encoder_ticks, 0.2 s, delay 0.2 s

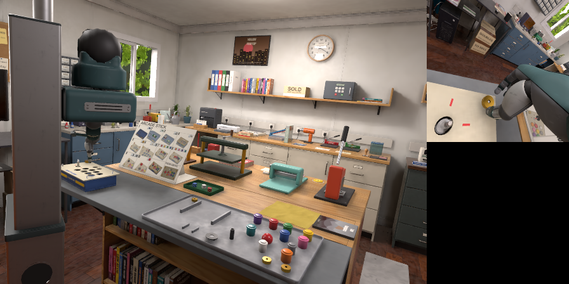R joints -79 78 73 -8 0, 171 648 77, 0 -1 -100, 19 98 -1, 20, tips 12 21 124, 15 68 125, 7 43 74. Torso joints 860. Base. Camera -137 -837 452, 58 80 -16, 82 -57 9
1150,2934,2882,1958,2049,20,12,21,124,15,68,125,7,43,74,860,0,0,2048

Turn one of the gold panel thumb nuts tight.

1127,2910,2949,1909,2049,14,17,27,124,15,69,125,7,43,74,860,0,0,2048
